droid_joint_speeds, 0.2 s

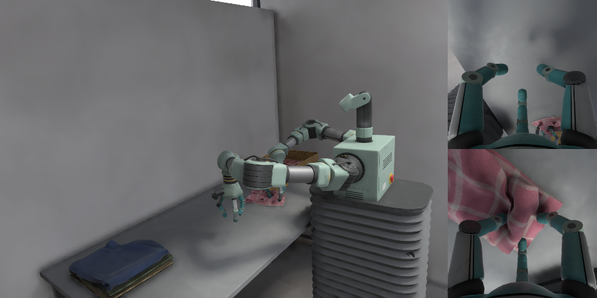R joints 101 20 -113 100 -108 81 35, 489 -62 802, 3 1 -100, -94 -34 -3, 56, tips 0 -36 147, 31 18 146, -31 18 147. L joints 122 65 -122 108 -110 101 27, 437 391 894, 0 0 -100, 94 34 0, 56, tips 0 36 147, 31 -18 146, -31 -18 147. Torso joints 254. Base. Camera -363 1376 1492, 62 -75 -24, -78 -62 -8

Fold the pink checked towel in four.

[-0.04, -0.01, -0.01, 0.00, -0.03, -0.02, 0.02, 0.61, 0.000, 0.000, 0.000, 0.000, 0.000, 0.000, 0.000, 0.000, 0.000, 0.00, 0.00, 0.00, 0.00, 0.00, 0.00, 0.00, 0.61, 0.000, 0.000, 0.000, 0.000, 0.000, 0.000, 0.000, 0.000, 0.000, 0.000, 0.000, 0.000, 0.00]
